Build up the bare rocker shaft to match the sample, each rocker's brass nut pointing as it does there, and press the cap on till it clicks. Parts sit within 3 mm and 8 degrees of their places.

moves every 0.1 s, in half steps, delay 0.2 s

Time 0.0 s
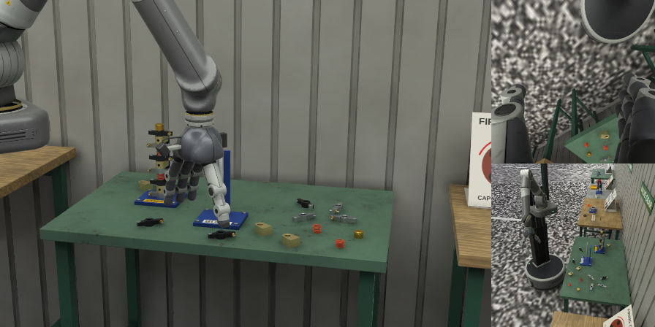C515 R484615618500600500442500582152t500408676i530590678m500590678r470590678e426466620

hold
Ri500503499r500503499
Ri500513494r500513494
Ri500520490r500520490
Ri500527483r500527483
Ri500521485r500521485
Ri500514489r500514489
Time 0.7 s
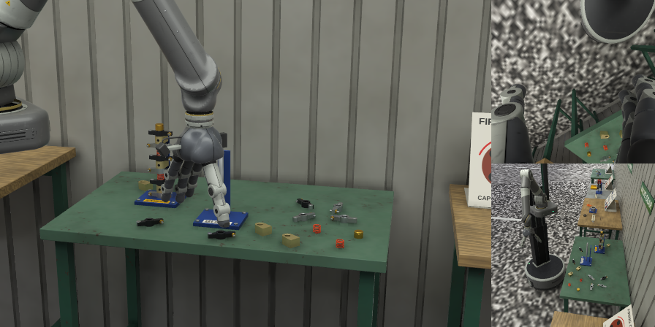C515 R484615618500600500442500582152t500408676i530606671m500590678r470606671e426466620

Ri500507494r500507494
hold
Rt500501500m500499500
R505490509t500509500m500491500
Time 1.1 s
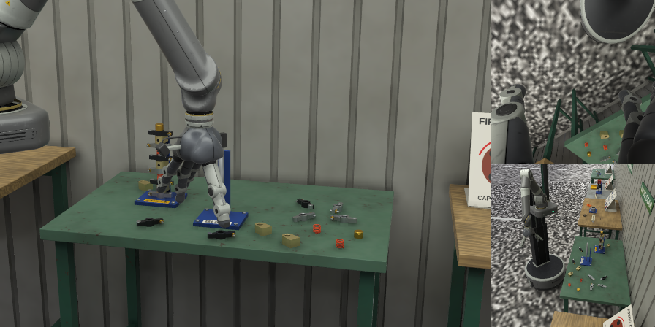C515 R484615618500600500442500582152t500407676i530624657m500590678r470624657e426466620

R516476523500498500500t500512500m500488500
R526456541t500511499m500489499
R534438555500500497500t500509499m500490499
R538426566502500496500t500507500m500489500
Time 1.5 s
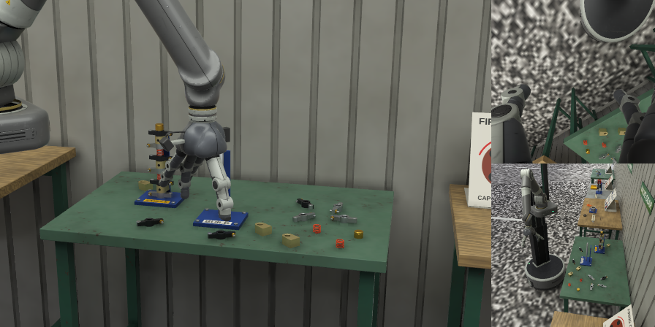C515 R486611622500600500442500581139t500417677i530624657m500579679r470624657e425465621

R535422571501498499500t500507500m500488500
R535422574t500507500m500488500
R533422575500498503500t500507500m500495500
R529420576t500508500m500495500
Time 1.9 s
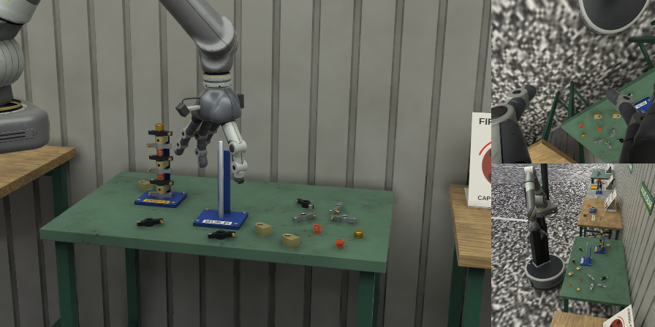C515 R495593638502600501441501581113t500427676i530625657m500564678r470625657e419459630

R529420576t500508499
R528420575499500501500t500501500m500498500
R527420578t500505501i500497503m500485500r500497503
R527422578t500501500i500501500m500499500r500501500
